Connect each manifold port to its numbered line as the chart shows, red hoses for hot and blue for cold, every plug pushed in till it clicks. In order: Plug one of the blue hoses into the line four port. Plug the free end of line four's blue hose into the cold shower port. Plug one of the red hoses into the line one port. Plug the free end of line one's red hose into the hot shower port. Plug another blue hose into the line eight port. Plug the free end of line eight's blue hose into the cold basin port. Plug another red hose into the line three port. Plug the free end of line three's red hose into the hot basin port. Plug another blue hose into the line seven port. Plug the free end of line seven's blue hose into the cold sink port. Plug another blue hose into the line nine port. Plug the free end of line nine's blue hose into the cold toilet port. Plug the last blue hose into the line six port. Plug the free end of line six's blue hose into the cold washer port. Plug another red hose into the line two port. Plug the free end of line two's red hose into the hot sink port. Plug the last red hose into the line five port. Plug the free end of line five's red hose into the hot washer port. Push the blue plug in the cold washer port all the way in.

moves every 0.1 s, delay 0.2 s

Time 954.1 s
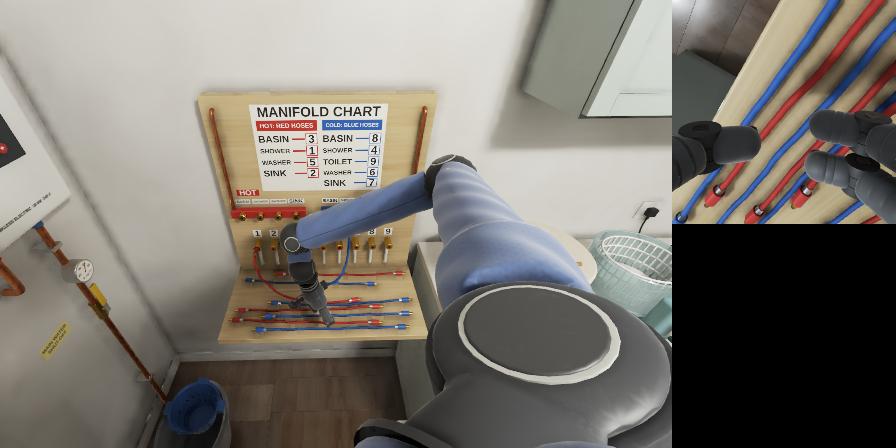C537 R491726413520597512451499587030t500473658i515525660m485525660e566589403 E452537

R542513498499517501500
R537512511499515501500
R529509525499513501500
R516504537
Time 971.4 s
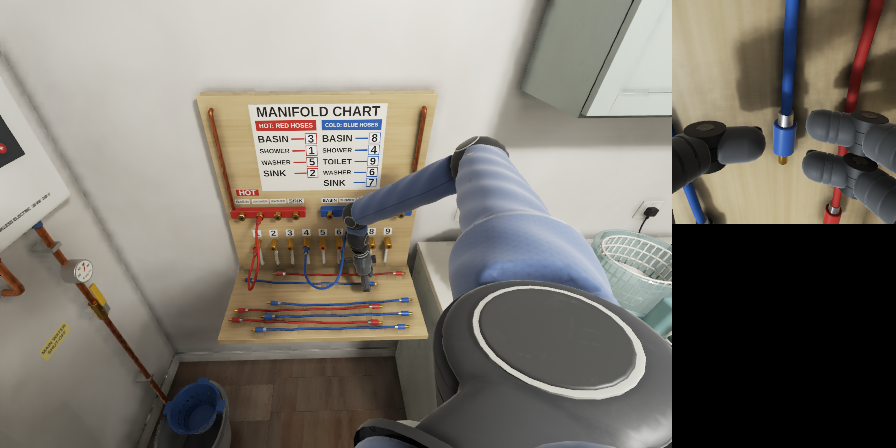C537 R532737461520597513505486599024t500477658i515523660m485523660e579577401 E452537

R500508497t500503499i500496499m500496499
R500502493t500496503i500502502m500501502
R500500492
R500499492t500497502m500502501
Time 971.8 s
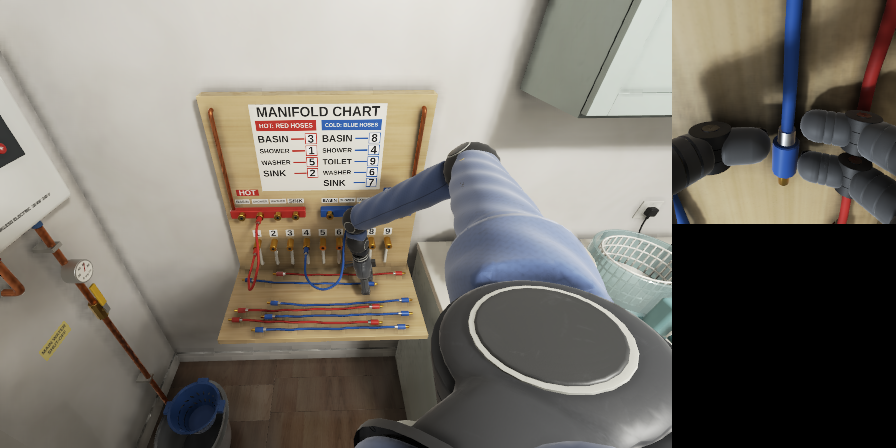C537 R532742462520597513505486599017t500480656i515519659m485520659e576580401 E452537

R500499494
R500501495m500501500
R500500496
R500500497t500498501
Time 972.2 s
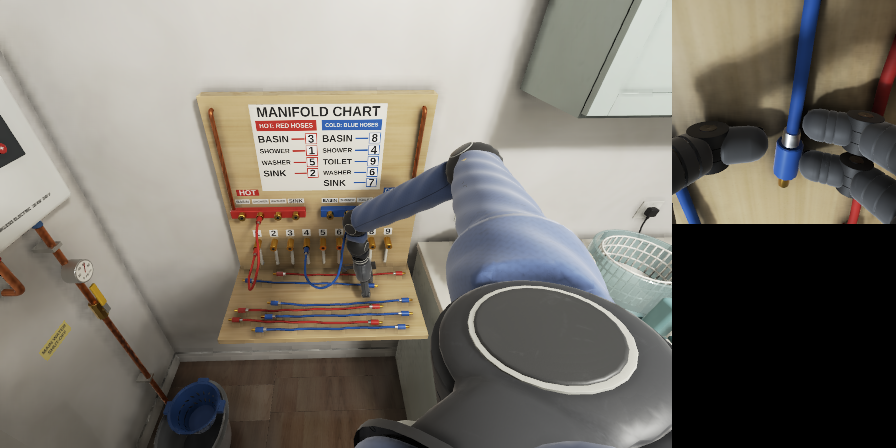C537 R532743459520597513505486599021t500478658i515521660m485522660e577580401 E452537

hold
Rt500502502i500496500
Rt500503501i500495500
Rt500503501i500495500
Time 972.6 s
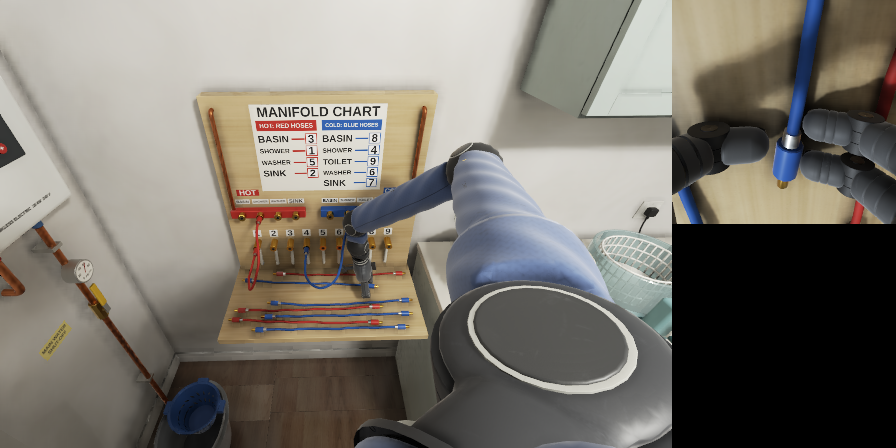C537 R532743459520597513505486599020t500479657i515521660m485522660e577581401 E452537

Rt500503501i500495500
Ri500495500
Rt500502501i500495500
Rt500503501i500495500
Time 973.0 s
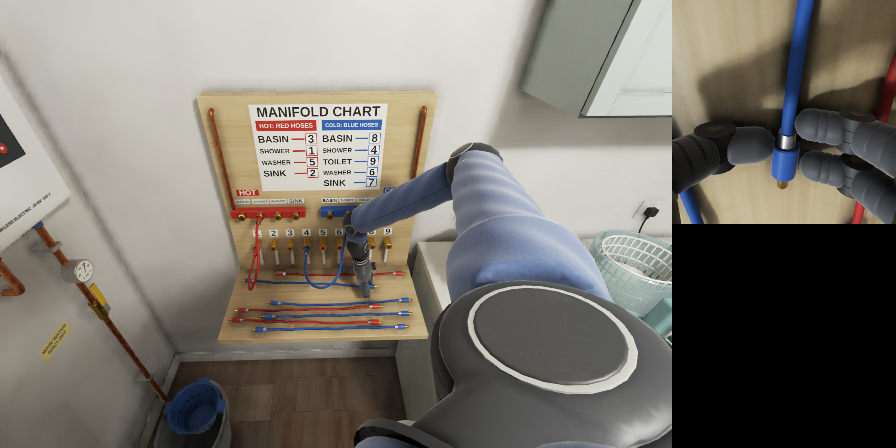C537 R532743459520597513505486599014t500483658i515516660m485522660e577581401 E452537

R500500498500500500500t500498500i500495500
Rt500499500i500499500m500499500
Rt500504497i500495497m500495498
Rt500510494i500492495m500491496
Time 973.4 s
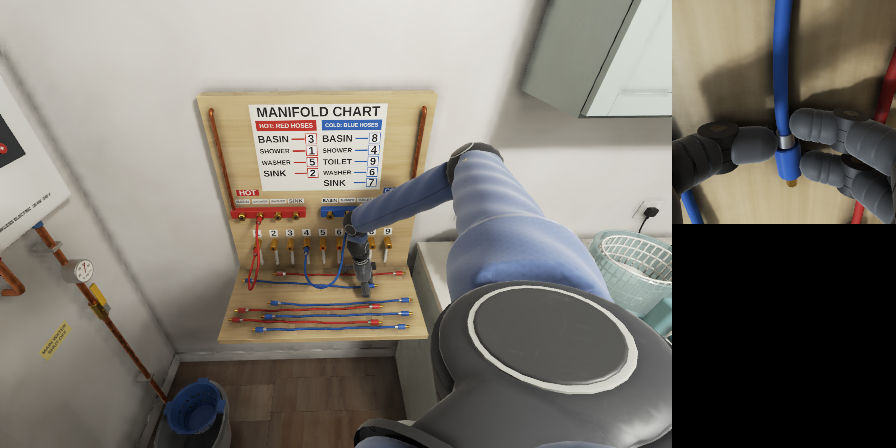C537 R532743459519597513505486599012t500483658i515512660m485522660e577581401 E452537

Rt500513493i500489494m500488495
hold
hold
Rt500512493
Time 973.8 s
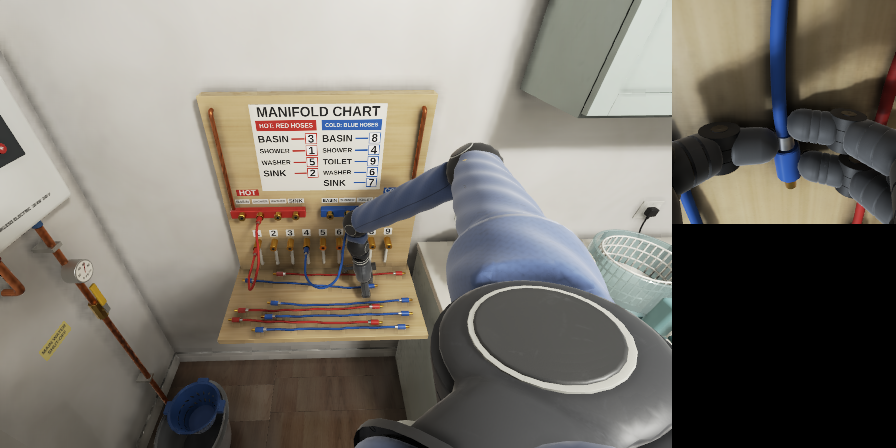C537 R532743459519597513505486599008t500485657i515511659m485521660e577581401 E452537

Ri500490495m500488495
R500497498
R500494498
R500489498t500510495i500491496m500490496e499496501
R500483497t500509495i500493496m500491496e503492500
R502480495500498500500e509492498
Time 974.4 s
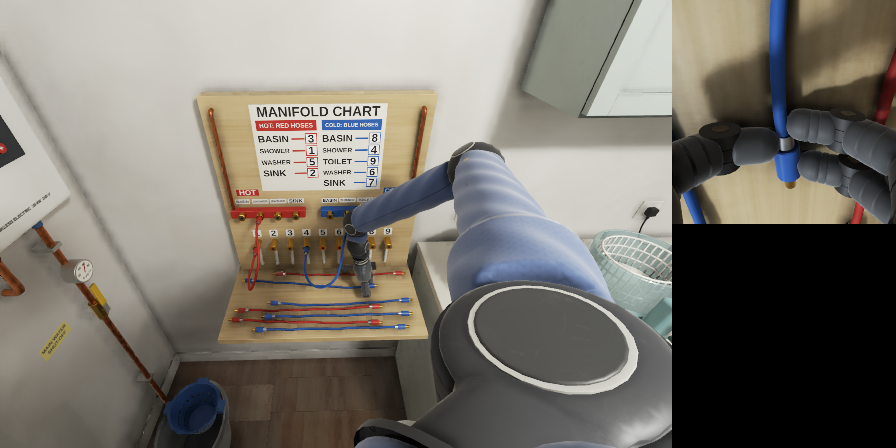C537 R532742458519597513505486599008t500485657i515511659m485520660e578580401 E452537

R508484492499493501500t500509495i500492496e517492495
R513487492499489503500e524493492
R514487491499486503500t500510494i500491495m500490495e527492490
R512486491499483503500t500512494i500490495m500489495e524489491
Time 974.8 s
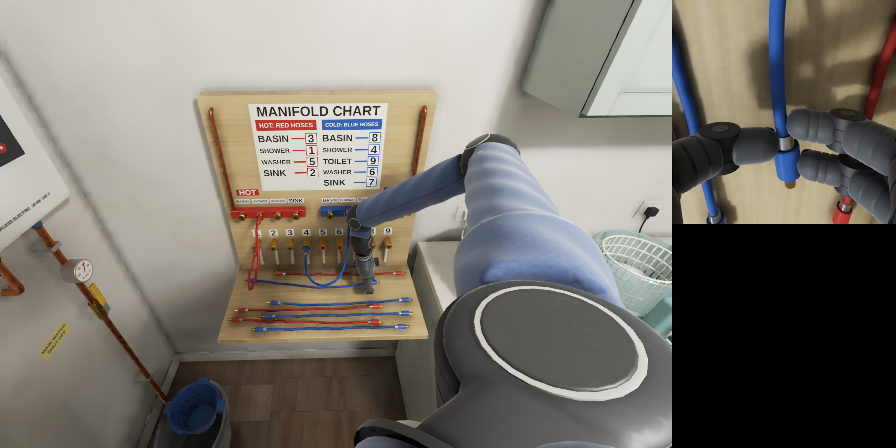C537 R534735456517598513498487599008t500485658i515511660m485520660e584575399 E452537

R508486491499482502500t500513492i500489494m500488494e520491492
R506485493498482501500
R504485494498483500500m500487494
R501485496499483499500
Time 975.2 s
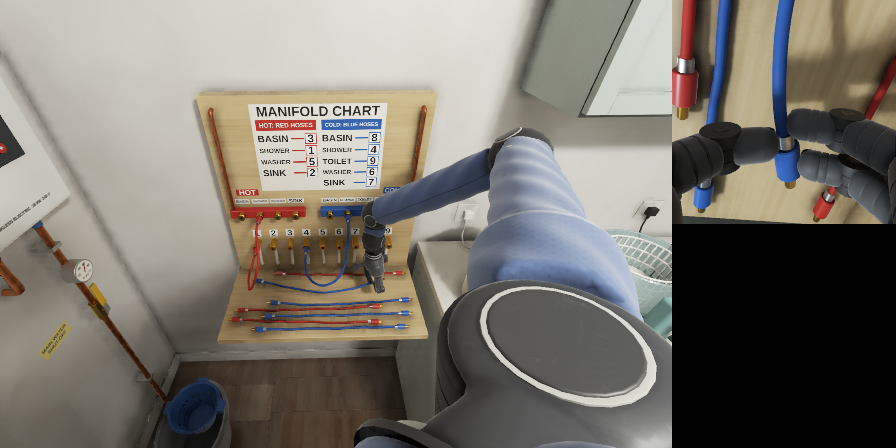C537 R538729453510598516473488595008t500485658i515510660m485520660e595570395 E452537

R500485498499483499500
R498485498498482499500
R498485500499482498500
R498485502499483498500
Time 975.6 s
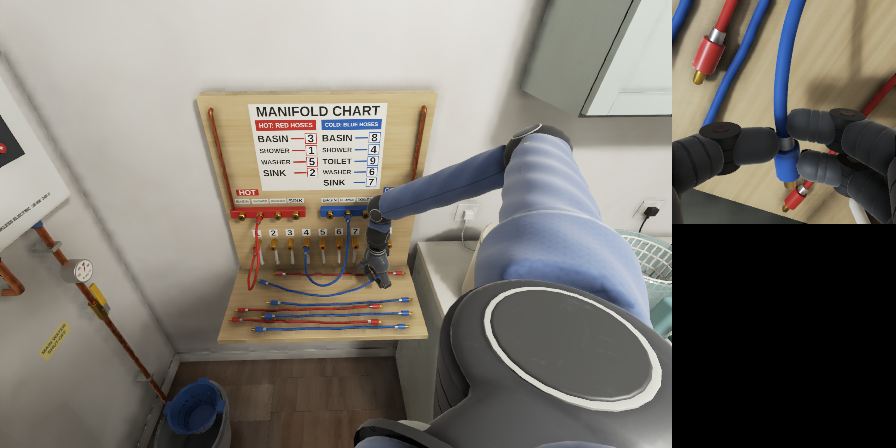C537 R538723452507599515448490585007t500485658i515510660m485520660e602568391 E452537

R498485502499483498500
R498485503499483498500
R498485505499483498500
R499484506499483498500
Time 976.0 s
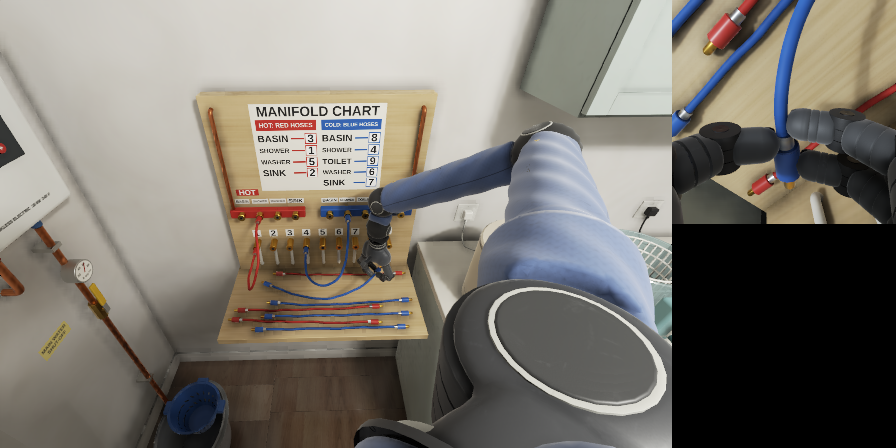C537 R538718453505599516427493568007t500485658i515510660m485520660e605566390 E452537

R499484506499483498500
R499484506500483498500e499495501
R500484507500482498500
R499484507500483498500
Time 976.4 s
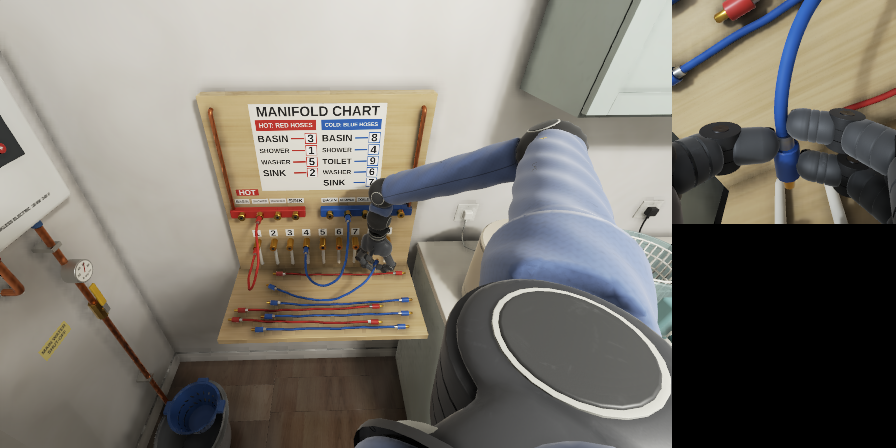C537 R537711457504599515411496546007t500485658i515510660m485520660e606565389 E452537

R499487506500486498500
R499489505500489498500
R499492503500492499500t500513493m500489495
R499494501500495499500t500509495i500492496m500491496
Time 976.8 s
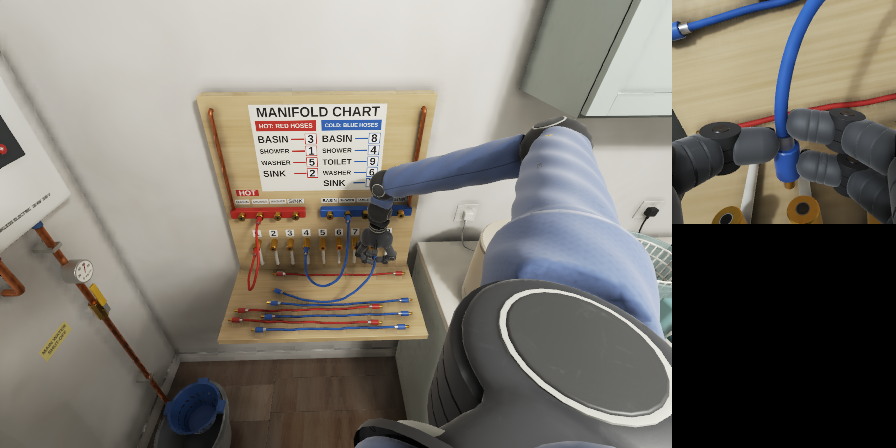C537 R537706460503599516403499523007t500485658i515510660m485520660e607563389 E452537

hold
R499498499500499500500
hold
hold
